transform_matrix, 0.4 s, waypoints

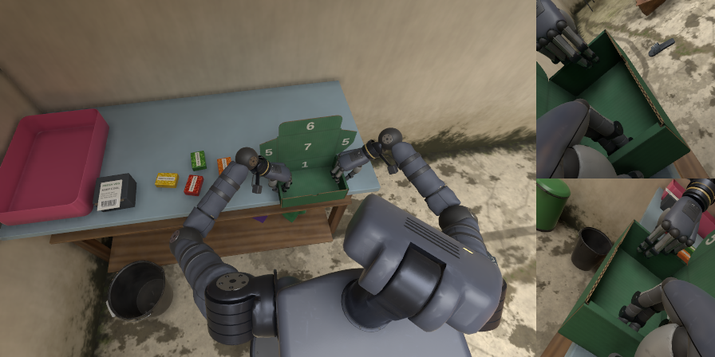R 535 -130 53, -2 12 -99, -11 99 12, 23, tips 15 28 125, 24 66 126, 6 66 126, -10 40 66, -21 39 60. L 511 101 39, -1 -2 -100, -9 100 -2, 5, tips 16 -32 124, 23 -52 125, 6 -52 124, -10 -44 55, -22 -42 51. Base. Camera -15 152 972, 52 -1 -85, -5 -100 -2
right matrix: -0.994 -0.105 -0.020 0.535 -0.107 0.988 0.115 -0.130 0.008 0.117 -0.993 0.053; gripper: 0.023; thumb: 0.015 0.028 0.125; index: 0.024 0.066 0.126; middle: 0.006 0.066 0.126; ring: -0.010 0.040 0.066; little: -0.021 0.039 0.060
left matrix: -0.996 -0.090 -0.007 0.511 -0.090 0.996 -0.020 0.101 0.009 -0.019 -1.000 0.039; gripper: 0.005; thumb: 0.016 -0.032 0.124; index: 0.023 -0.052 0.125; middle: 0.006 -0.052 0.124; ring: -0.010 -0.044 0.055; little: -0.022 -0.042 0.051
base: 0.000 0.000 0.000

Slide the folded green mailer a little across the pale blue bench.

right matrix: -0.994 -0.105 -0.020 0.534 -0.107 0.988 0.115 -0.130 0.008 0.117 -0.993 0.047; gripper: 0.005; thumb: 0.015 0.038 0.125; index: 0.024 0.056 0.126; middle: 0.006 0.056 0.126; ring: -0.010 0.041 0.065
left matrix: -0.996 -0.091 -0.004 0.511 -0.091 0.996 -0.023 0.101 0.006 -0.022 -1.000 0.039; gripper: 0.000; thumb: 0.016 -0.046 0.120; index: 0.022 -0.046 0.122; middle: 0.006 -0.046 0.121; ring: -0.010 -0.043 0.056; little: -0.021 -0.040 0.052
base: 0.000 0.000 -0.001
